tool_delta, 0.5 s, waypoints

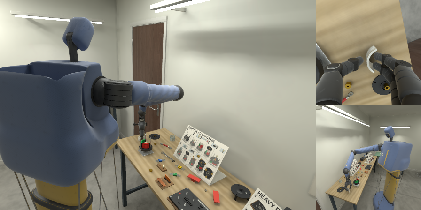R -131 877 1604, 0 100 6, -9 -6 99, 26, tips 0 -25 177, 15 24 178, -15 23 178. Base. Camera 1780, 1 32 95, 100 -3 0

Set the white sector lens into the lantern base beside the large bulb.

R500500499500500500485t500508500i500493500m500491500 B500500500
